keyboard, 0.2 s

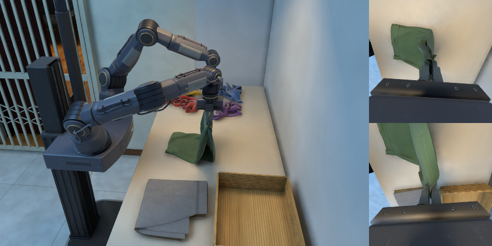R 100 713 1174, 0 100 0, 99 1 -12, 5. L 121 712 1371, 0 100 0, 99 0 -12, 6. Base. Camera 973, -1 52 85, 100 1 0

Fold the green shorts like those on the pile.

R> x5 L> x2
